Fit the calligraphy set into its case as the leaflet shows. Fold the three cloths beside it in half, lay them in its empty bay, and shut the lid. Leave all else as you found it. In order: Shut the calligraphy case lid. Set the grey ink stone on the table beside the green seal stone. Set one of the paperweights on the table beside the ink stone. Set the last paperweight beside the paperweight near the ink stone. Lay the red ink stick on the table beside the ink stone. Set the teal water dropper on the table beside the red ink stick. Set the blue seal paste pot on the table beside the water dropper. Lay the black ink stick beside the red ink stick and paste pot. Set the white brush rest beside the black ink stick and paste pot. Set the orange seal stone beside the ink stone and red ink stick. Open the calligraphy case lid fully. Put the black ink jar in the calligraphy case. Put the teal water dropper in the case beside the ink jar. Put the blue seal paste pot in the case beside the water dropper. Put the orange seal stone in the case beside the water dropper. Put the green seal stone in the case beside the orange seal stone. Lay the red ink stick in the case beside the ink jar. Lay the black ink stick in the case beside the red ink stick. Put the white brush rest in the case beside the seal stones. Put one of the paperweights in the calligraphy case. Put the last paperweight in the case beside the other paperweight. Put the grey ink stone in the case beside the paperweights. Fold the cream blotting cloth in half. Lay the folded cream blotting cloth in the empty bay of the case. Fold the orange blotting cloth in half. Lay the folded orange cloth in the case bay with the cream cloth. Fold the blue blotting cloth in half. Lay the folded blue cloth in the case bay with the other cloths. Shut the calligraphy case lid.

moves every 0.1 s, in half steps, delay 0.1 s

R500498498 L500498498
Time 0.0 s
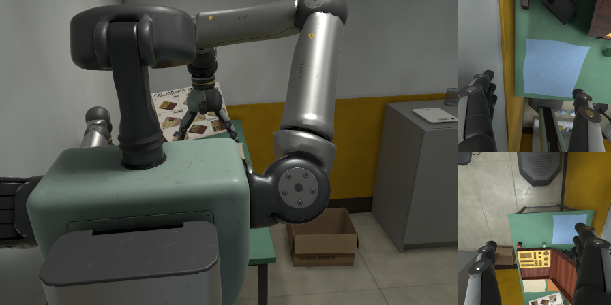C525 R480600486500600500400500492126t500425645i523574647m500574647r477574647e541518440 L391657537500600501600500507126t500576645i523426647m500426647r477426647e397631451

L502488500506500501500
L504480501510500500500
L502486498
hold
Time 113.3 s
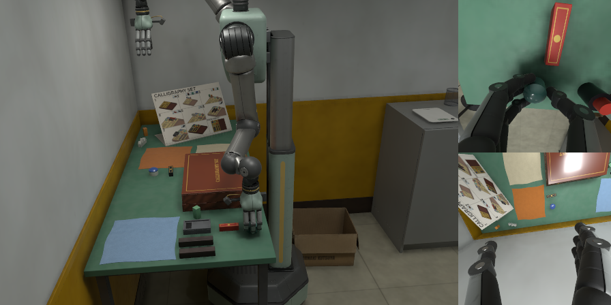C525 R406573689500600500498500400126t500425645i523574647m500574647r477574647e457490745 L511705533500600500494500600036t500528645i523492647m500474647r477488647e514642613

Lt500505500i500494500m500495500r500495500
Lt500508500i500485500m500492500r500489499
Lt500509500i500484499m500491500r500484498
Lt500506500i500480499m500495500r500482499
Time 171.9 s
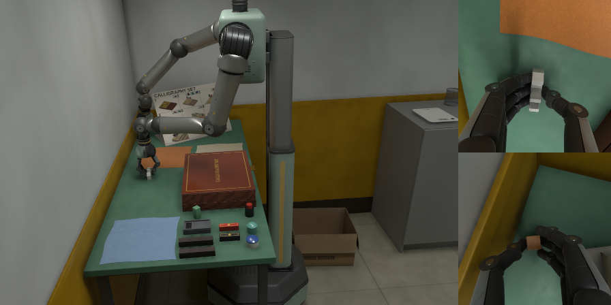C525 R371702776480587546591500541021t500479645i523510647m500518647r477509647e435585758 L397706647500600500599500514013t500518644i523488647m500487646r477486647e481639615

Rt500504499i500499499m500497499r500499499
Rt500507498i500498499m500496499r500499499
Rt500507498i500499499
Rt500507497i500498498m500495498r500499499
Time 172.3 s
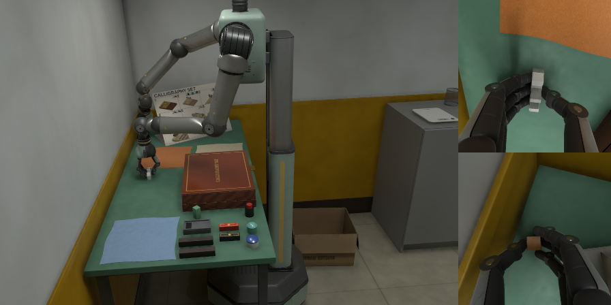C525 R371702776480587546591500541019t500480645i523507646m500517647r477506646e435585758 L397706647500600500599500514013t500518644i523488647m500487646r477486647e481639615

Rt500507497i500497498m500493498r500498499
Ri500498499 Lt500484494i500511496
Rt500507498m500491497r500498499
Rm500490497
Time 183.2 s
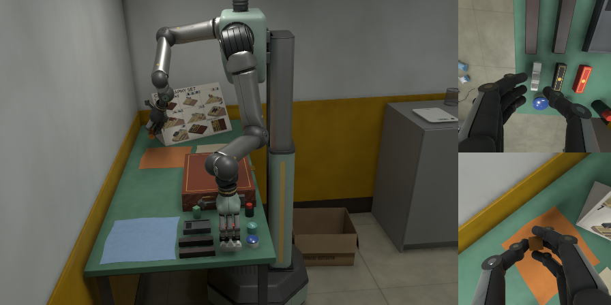C525 R398673695457587526553500585016t500484644i523505647m500518647r477500644e423567734 L491690508500600500496500600026t500523645i523479647m500479647r477479647e520641585

hold
L502494500
hold
hold
hold
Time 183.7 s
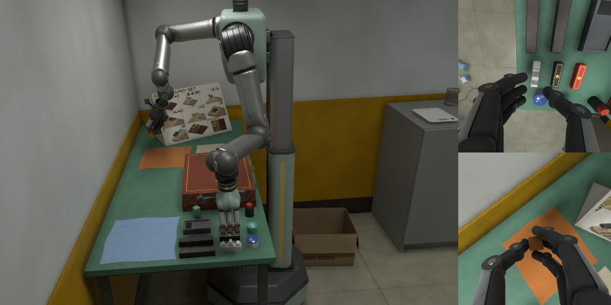C525 R398672695457587526553500585016t500484644i523505647m500518647r477500644e422564733 L491687508500600500496500600026t500523645i523479647m500479647r477479647e523640584

hold
R502498502t500508497i500499499m500484494
R501498504
hold
Rt500508498i500496498
hold
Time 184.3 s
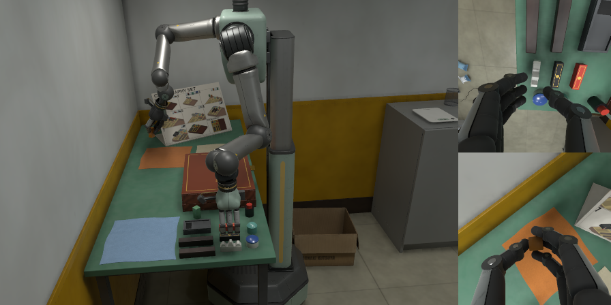C525 R398672696457587526553500585016t500484644i523504646m500518647r477500644e422564733 L491687508500600500496500600026t500523645i523479647m500479647r477479647e523640584

hold
B498503499
B492510497
B484520494
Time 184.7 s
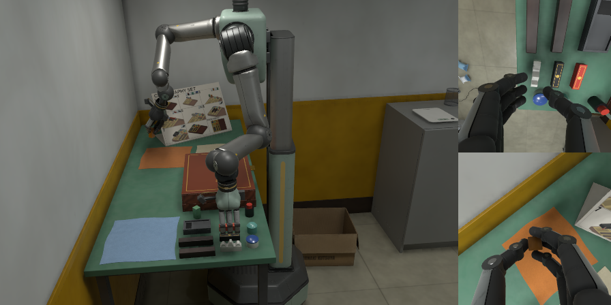C525 R398672696457587526553500585017t500483645i523501644m500518647r477500644e423564733 L491687507500600500496500600026t500523645i523479647m500479647r477479647e523640583

B475530492
B469538490
B464544488
B462547487
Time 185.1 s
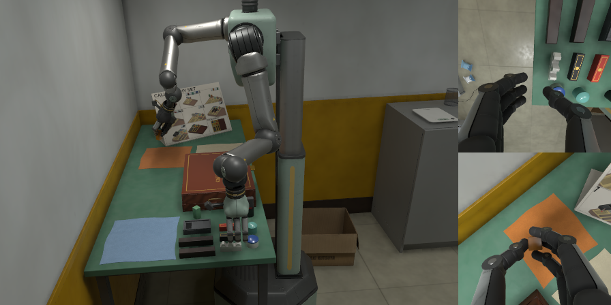C525 R411672685458587527555501583017t500483645i523501644m500517647r477500644e434564723 L499687494500600500499500600026t500523645i523479647m500479647r477479647e531640571

B462547486
B464545487
B468540488
B474532491
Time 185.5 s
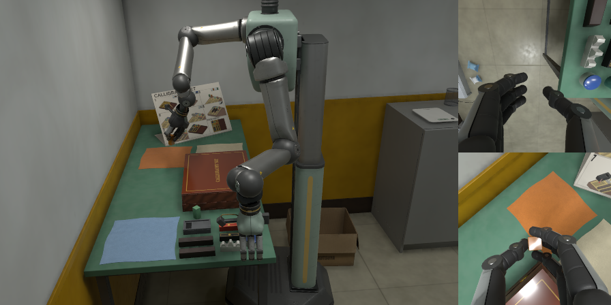C525 R428672667459586529558500581017t500483645i523501644m500517647r477500644e453564705 L508687473500600501503499600026t500523645i523479647m500479647r477479647e543640550

B480525493
B488515496
B496506498
B495506499
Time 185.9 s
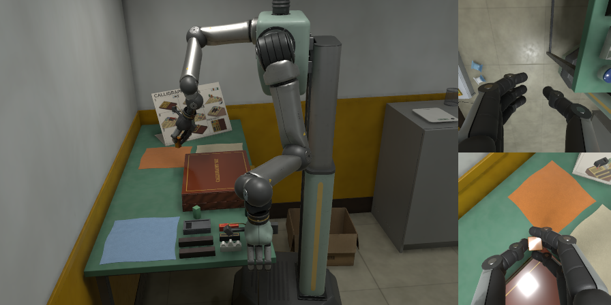C525 R436671660459586530560500580017t500483645i523501644m500517647r477500644e463564696 L512687464500600501505499600026t500523645i523479647m500479647r477479647e550640537

B488513497
B480522494
B473531493
B467538492
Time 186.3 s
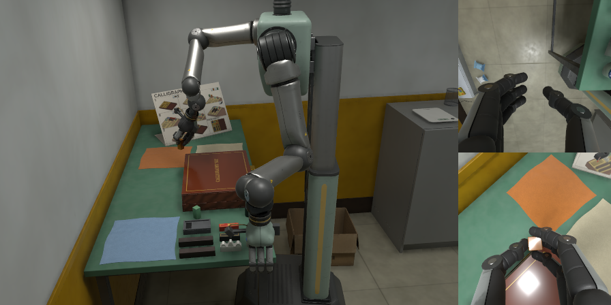C525 R442672654460587530561501579017t500483645i523501644m500517647r477500644e470564687 L515686457500600500506500600026t500523645i523479647m500479647r477479647e555640528

B463543490
R500500500 B460547489
B459549489
B458550489
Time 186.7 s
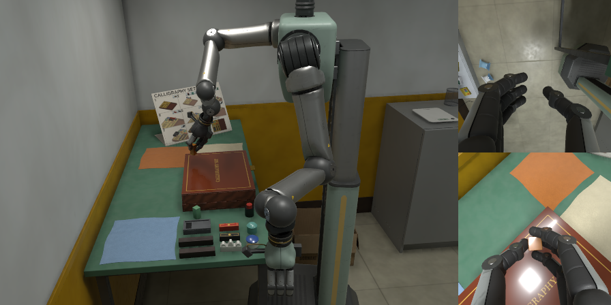C525 R457672636461586531563500577017t500483645i523501644m500517647r477500644e483564673 L524687438500600500509500600026t500523645i523479647m500479647r477479647e564640512

B457550488
B459547489
B463542490
B467538491
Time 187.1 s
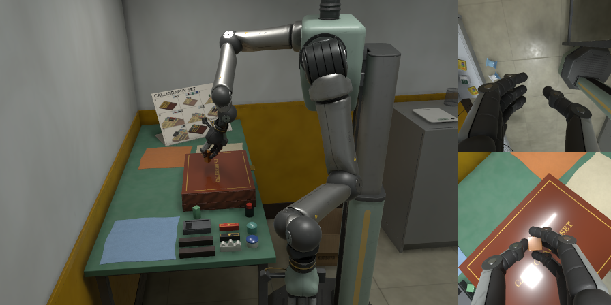C525 R475671614462586533566500575017t500483645i523501644m500517647r477500644e505564647 L535687413500600501513499599026t500523645i523479647m500479647r477479647e579640483

B472532492
B479525494
B486517496
B493509498
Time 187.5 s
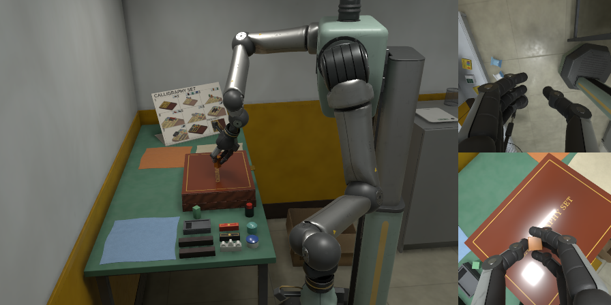C525 R483672603463586534568500574017t500483645i523501644m500517647r477500644e514564636 L540687401500600501515499599026t500523645i523479647m500479647r477479647e585640470

hold
hold
hold
hold
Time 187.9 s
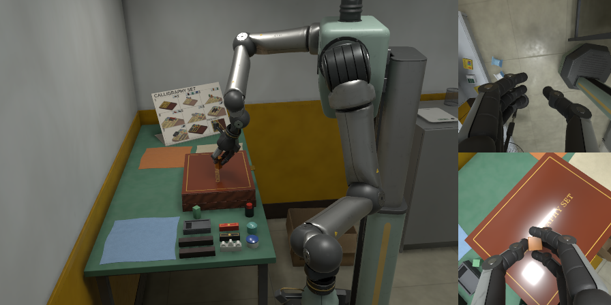C525 R483672604463587534568500574017t500483645i523501644m500517647r477500644e515564636 L539687401500600500515500599026t500523645i523479647m500479647r477479647e586640469

hold
R505498485500492500500
R504500472500484500500
R505500458500476500500
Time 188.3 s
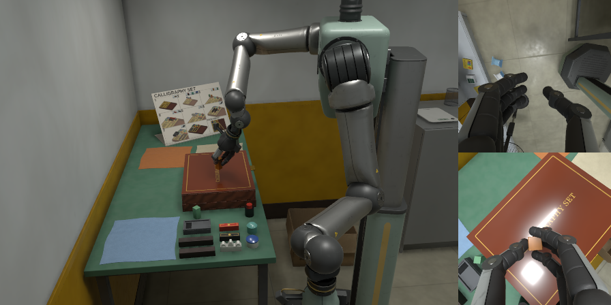C525 R484672600461587531563500578017t500483645i523501644m500517647r477500644e514564634 L540687401500600500515500599026t500523645i523479647m500479647r477479647e585640469

R504500448500470500500
R505500442500468500500
R508500440500468500500
R508500438500466502500
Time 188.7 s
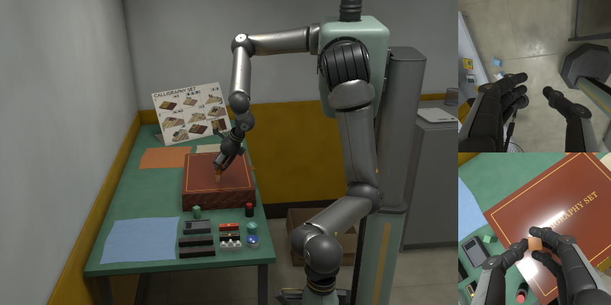C525 R484672589456587523546500589017t500483645i523501644m500517647r477500644e513564630 L540687401500600500515500599026t500523645i523479647m500479647r477479647e585640469

R505500442500466500500
R505500444500466500500
R505500444498468500500
R505500442498468500500
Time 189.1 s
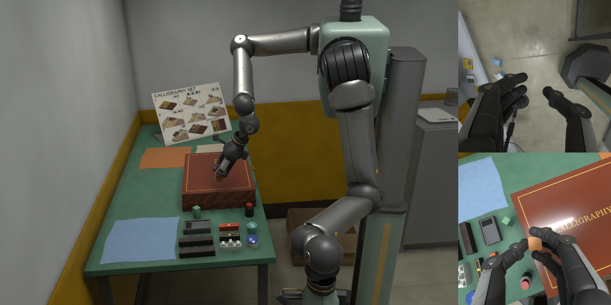C525 R485673575451586511522500598017t500483645i523501644m500517647r477500644e512564625 L540687401500600500515500599026t500523645i523479647m500479647r477479647e585640469

R505502442500468500500
R505512444500472500500
R505524446500476500500
R504546452498486502500 L502498502
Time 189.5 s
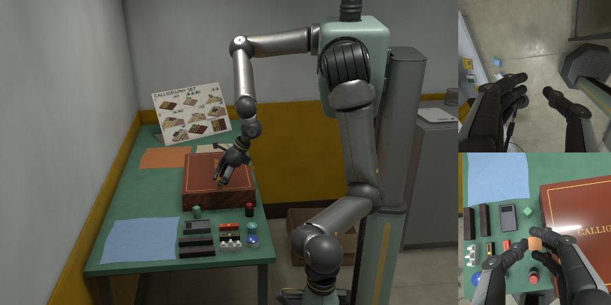C525 R485675562450587500500499600017t500483645i523501644m500517647r477500644e511565621 L540687401500600500515500599026t500523645i523479647m500479647r477479647e585640469

R505564458498494502500
R505560468
R505540481
R505520493e505524495
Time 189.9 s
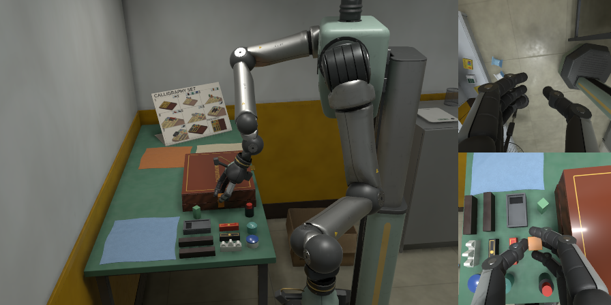C525 R486687554450586498495500600017t500483645i523501644m500517647r477500644e511574613 L540687401500600500515500599026t500523645i523479647m500479647r477479647e586640470

hold
hold
hold
hold
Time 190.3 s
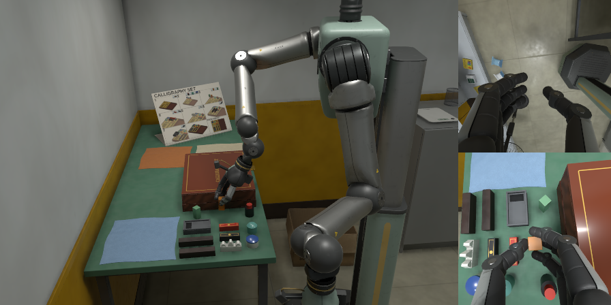C525 R486689553450586498495500600017t500483645i523501644m500517647r477500644e511577612 L540687401500600500515500599026t500523645i523479647m500479647r477479647e586640470

hold
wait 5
R502508500
R502518500
R502528500e508528503
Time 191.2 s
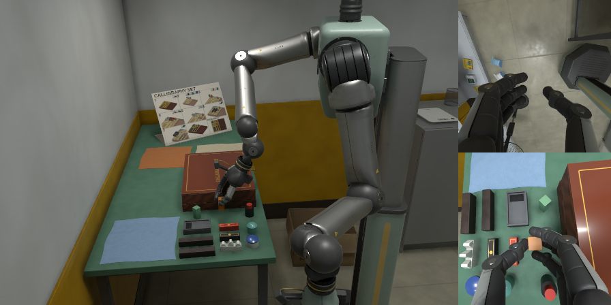C525 R486690553450586498495500600017t500483645i523501644m500517647r477500644e512577612 L540687401500600500515500599026t500523645i523479647m500479647r477479647e586640469

R502534500e513540510
R504536501e513538506
R504532501500498500500e512532504
R502526502e511530508
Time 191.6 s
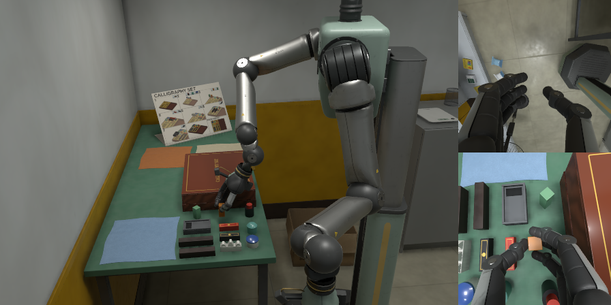C525 R486697553450586498495500600017t500483645i523501644m500517647r477500644e514584613 L540687401500600500515500599026t500523645i523479647m500479647r477479647e585640470

R502516502e509522508
R502510500e506514503
R502506500
hold
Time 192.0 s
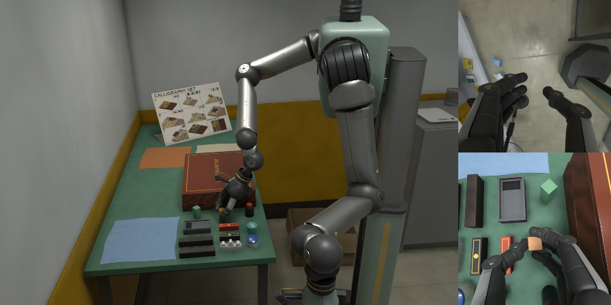C525 R486702553450587497494500600017t500483645i523501644m500517647r477500644e516589614 L540687401500600500515500599026t500523645i523479647m500479647r477479647e586640469

hold
Rt500508498m500488496
Rt500503499m500496499
Rt500499500i500501500m500501500
Rr500501500
Rt500499500i500502500m500501500r500502500
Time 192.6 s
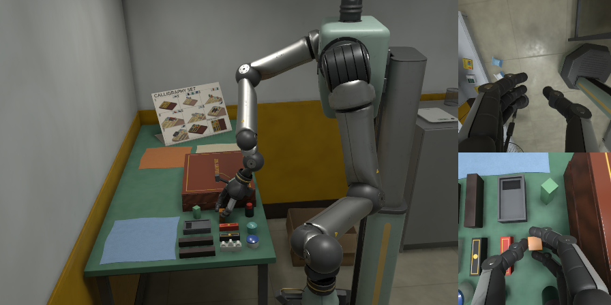C525 R486702553450587497494500600019t500482645i523501644m500519647r477500644e516589614 L540687401500600500515500599026t500523645i523479647m500479647r477479647e586640469

Rt500499500i500502500
Rt500497499i500504500m500503499r500504500
Rt500493499i500512501m500507499r500511501
Rt500492500i500519502m500508500r500516502
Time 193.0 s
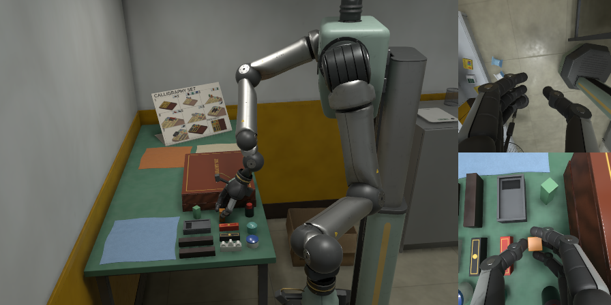C525 R486702553450587497494500600023t500480645i523503644m500521647r477503644e516590614 L540687401500600500515500599026t500523645i523479647m500479647r477479647e586640469

Rt500494500i500518502m500505500r500517502
Rt500498500m500501500r500512502
Rt500501500i500505501m500498500
Rr500503501
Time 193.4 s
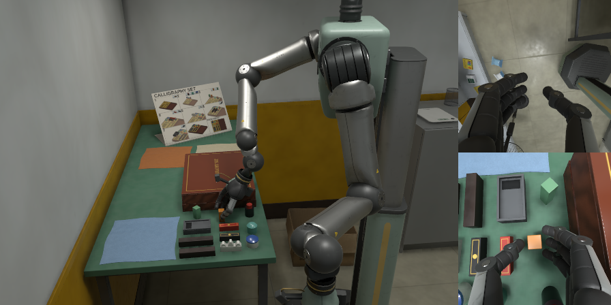C525 R486702553450587497494500600033t500474645i523522646m500525647r477522646e516590614 L540687401500600500515500599026t500523645i523479647m500479647r477479647e586640469

Rm500497500
Rr500501500
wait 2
R502476502
R503448505500502500500
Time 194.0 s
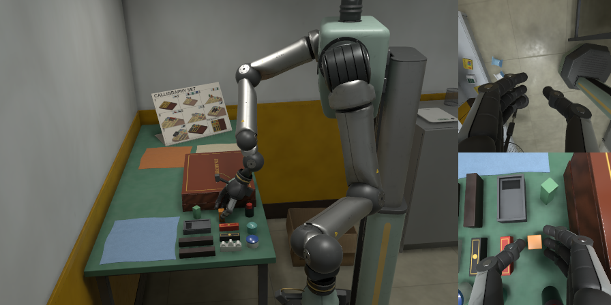C525 R486702553450587497494500600030t500475645i523523647m500523646r477523646e516590614 L540687401500600500515500599026t500523645i523479647m500479647r477479647e586640469

R504424515496508497500
R506412527495516493500
R507410542494522489500
R510414552492528489500
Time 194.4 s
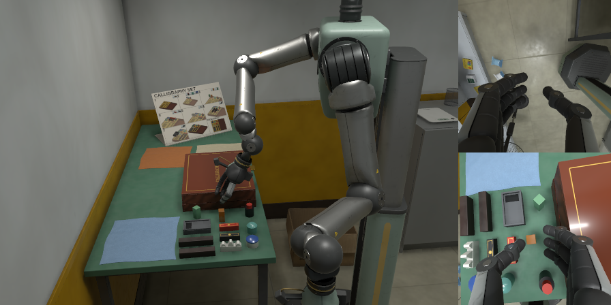C525 R487685557453588499502503600030t500475645i523523647m500523646r477523646e514583621 L540687401500600500515500599026t500523645i523479647m500479647r477479647e586640469

R510428552492532489500
R508444548491534491500
R507470542493534493500
R508488538493534495500e502482514
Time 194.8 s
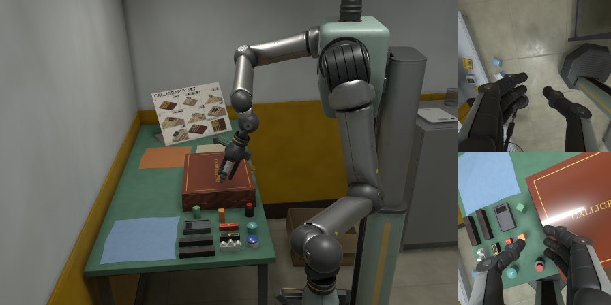C525 R488671567460592503526509596030t500475645i523523647m500523646r477523646e515576632 L540687401500600500515500599026t500523645i523479647m500479647r477479647e586640469

R508498536492536497500e497474508
R509498534492534497500e500482510
R509498534492534497500e502486511
R508498538492536497500e501478508
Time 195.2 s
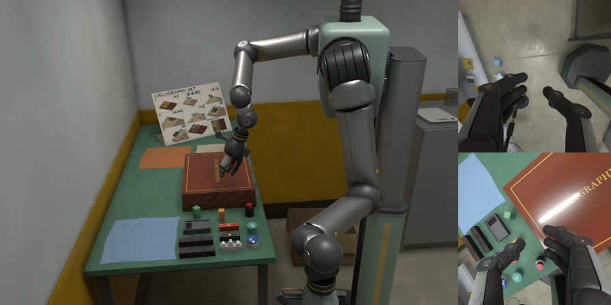C525 R490671575464593507550513585030t500475645i523523647m500523646r477523646e515572635 L540687401500600500515500599026t500523645i523479647m500479647r477479647e585640469

R506498535494534497500e500482512
R506496535494534497500e505494517
R509496534492534497500e505486517
R509498534492534497500e504480515
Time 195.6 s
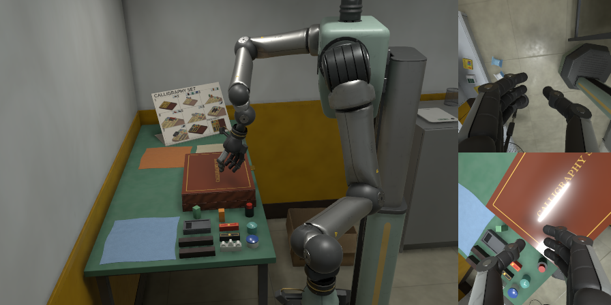C525 R491670583469594511571515568030t500475645i523523647m500523646r477523646e516569638 L540687401500600500515500599026t500523645i523479647m500479647r477479647e586640469

R508498536492534497500e507486517
R508496536492534497500
R506496535492534497500
R506498535492534497500
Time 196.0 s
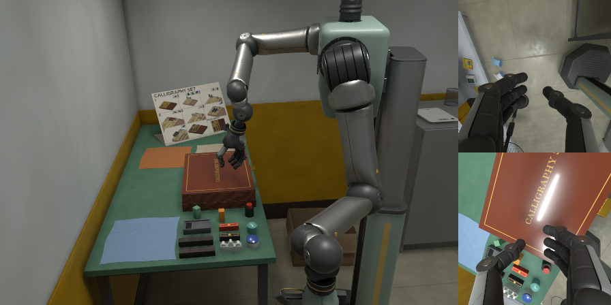C525 R493670591475596513589517543030t500475645i523523647m500523646r477523646e519566644 L540687401500600500515500599026t500523645i523479647m500479647r477479647e585640469

R506498535492534497500
R508496536492534497500
R508498536492534497500
R508498536492534497500e513486520
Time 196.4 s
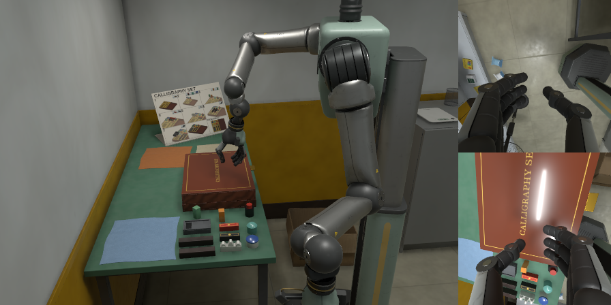C525 R494670598480597514596516521030t500475645i523523647m500523646r477523646e521566649 L540687401500600500515500599026t500523645i523479647m500479647r477479647e585640469

R508498536494534497500e509476520
R507496534494534497500e512482524
R506496535492536497500
R506496535492534497500
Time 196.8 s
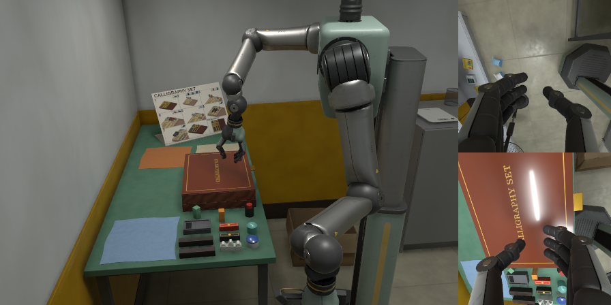C525 R495669605486598513599514494030t500475645i523523647m500523646r477523646e524563655 L540687401500600500515500599026t500523645i523479647m500479647r477479647e585640469

R508498538492534497500
R508498538492534497500
R508498536492534497500
R508498536492534499500
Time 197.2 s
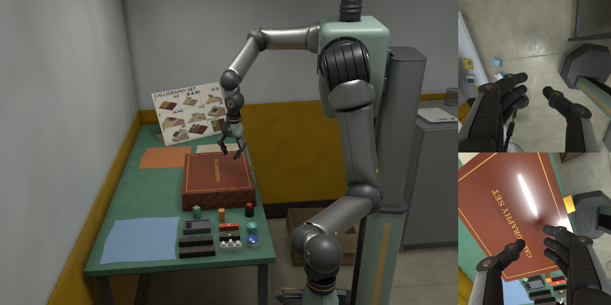C525 R496669613492599510594511468030t500475645i523523647m500523646r477523646e530563662 L540687401500600500515500599026t500523645i523479647m500479647r477479647e585640469

R508498536492536499500
R508498536492536497500
R506498535492534497500
R508496536492532497500
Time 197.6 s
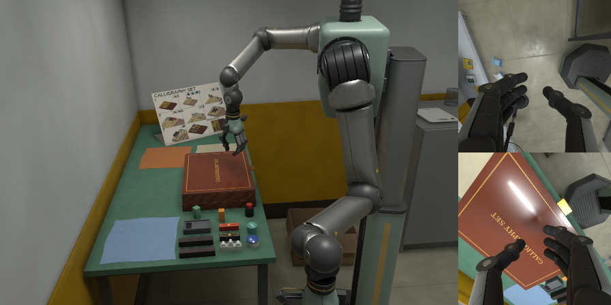C525 R498669621497600505580506441030t500475645i523523647m500523646r477523646e538564670 L540687401500600500515500599026t500523645i523479647m500479647r477479647e585640469

R508496536492534497500
R507498534492532497500e525496520
R506498527494526497500
R505498519496518499500
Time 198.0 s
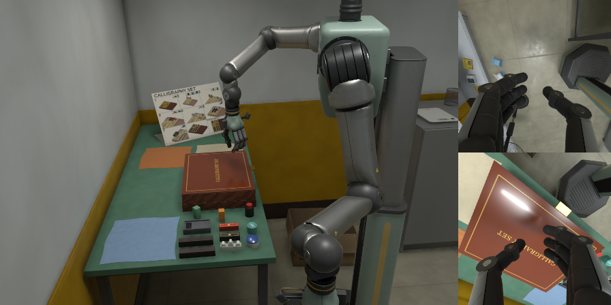C525 R499668628500600501566501425030t500475645i523523647m500523646r477523646e543564674 L540687401500600500515500599026t500523645i523479647m500479647r477479647e585640469

R505498509498510500500
hold
hold
hold
hold
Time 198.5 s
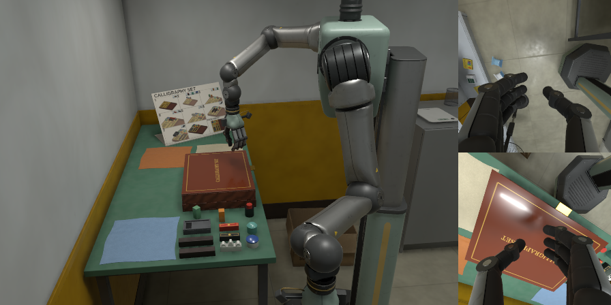C525 R499668630500600500561500421030t500475645i523523647m500523646r477523646e545564676 L540687401500600500515500599026t500523645i523479647m500479647r477479647e585640470

hold
B499501494
B497505483
B494509471
B491512461
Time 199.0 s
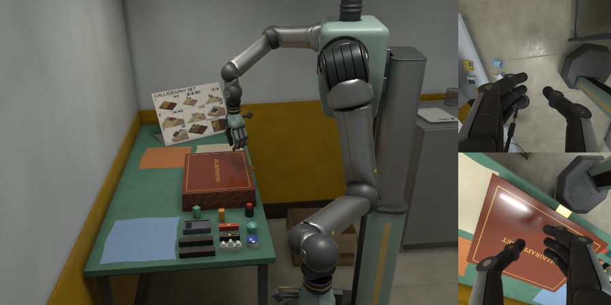C525 R501668631500600500559500419030t500475645i523523647m500523646r477523646e548564676 L537687402500600500517500599026t500523645i523479647m500479647r477479647e584640469

B489515451
B487518442
B485521434
B485522428
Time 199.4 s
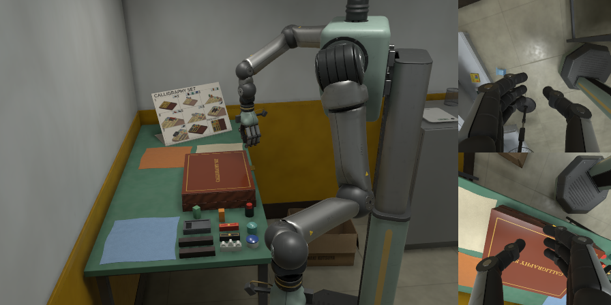C525 R521668638500600500545500411030t500475645i523523647m500523646r477523646e579564674 L517687406500600500533500594026t500523645i523479647m500479647r477479647e573640464

B485523425
B484524423
R500500500 B483524422
B484523424
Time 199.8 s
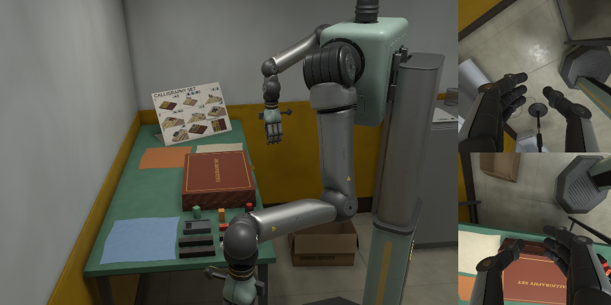C525 R545668642500600500526500403030t500475645i523523647m500523646r477523646e605564667 L495687415500600500551500586026t500523645i523479647m500479647r477479647e563640461

B485522429
B486521435
B488519440
B490515450
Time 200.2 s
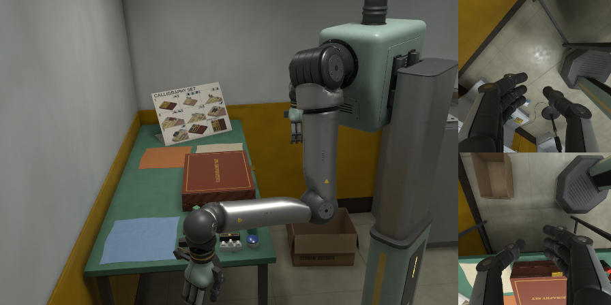C525 R575668640500600500502500400030t500475645i523523647m500523646r477523646e641564648 L471687432500600500571500571026t500523645i523479647m500479647r477479647e547640460

B491512459
B493508471
B496505482
B498502492
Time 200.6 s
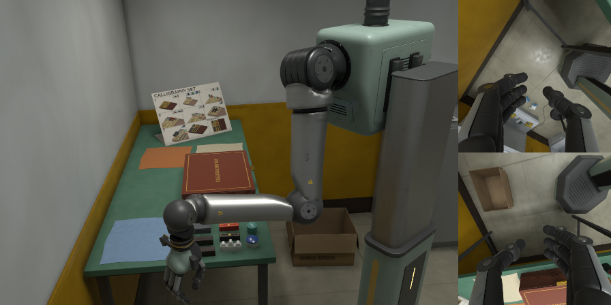C525 R587668637500600500492500400030t500475645i523523647m500523646r477523646e652564640 L462687441500600500578500563026t500523645i523479647m500479647r477479647e542640461

B498502492
B494504483
B489507470
B485510459
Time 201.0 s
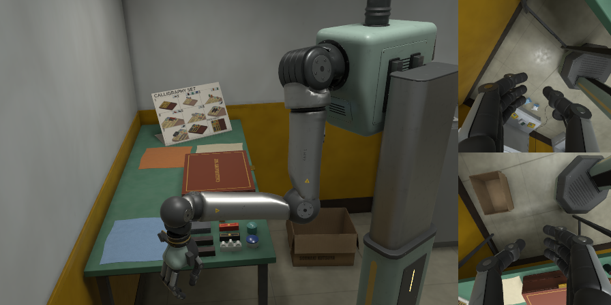C525 R591669636500600499488499401030t500475645i523523647m500523646r477523646e656564636 L460687445500600500580500560026t500523645i523479647m500479647r477479647e540640461

B481513449
B478515441
B476517433
B475518428
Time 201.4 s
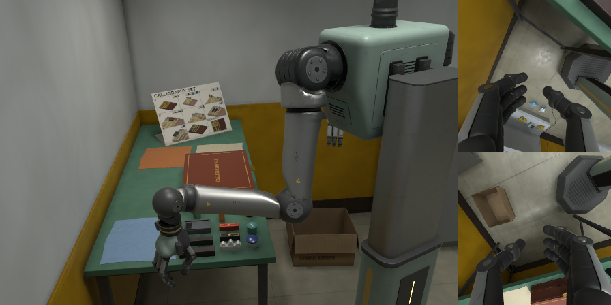C525 R611668626500600500473500404030t500475645i523523647m500523646r477523646e676564617 L452687457500600500588500547026t500523645i523479647m500479647r477479647e534640462

B475519426
B474519423
B474519424
B474518427
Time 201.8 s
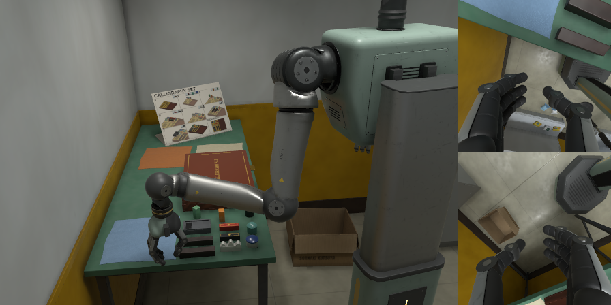C525 R641668605500600500449500414030t500475645i523523647m500523646r477523646e703564575 L444687482500600500597500523026t500523645i523479647m500479647r477479647e523640466

B476517432
B478516437
B480514444
B483511453
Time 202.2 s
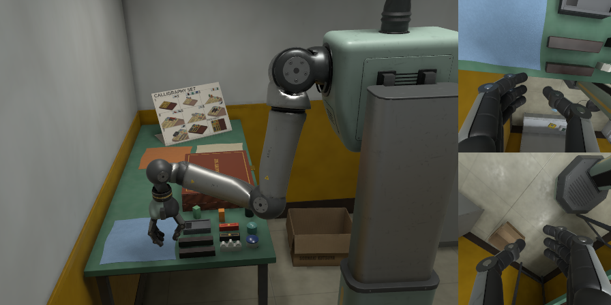C525 R659668582500600500433500426030t500475645i523523647m500523646r477523646e714564542 L442687502500600500600500503026t500523645i523479647m500479647r477479647e516640470

B488508464
B492506476
B496503488
hold
